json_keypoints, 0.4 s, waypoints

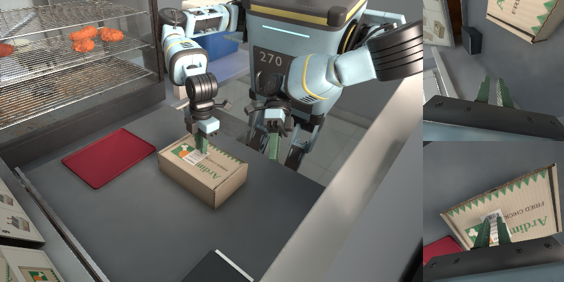R 506 -30 102, 0 0 -100, 17 99 0, 16. L 445 186 153, 67 40 -62, -68 0 -74, 16. Base. Camera 979 409 630, -60 -51 -61, -66 75 3
{"right": {"points": [505.8, -30.2, 221.5, 503.1, -47.3, 101.5, 509.2, -12.2, 101.6]}, "left": {"points": [364.5, 137.5, 227.0, 432.9, 186.1, 139.2, 457.4, 186.1, 165.8]}, "base": [0.0, 0.0, 0.000]}

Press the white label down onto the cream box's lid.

{"right": {"points": [499.2, -30.2, 204.8, 496.2, -47.3, 84.7, 502.3, -12.2, 84.8]}, "left": {"points": [364.6, 137.6, 226.5, 432.9, 186.2, 138.7, 457.4, 186.2, 165.3]}}
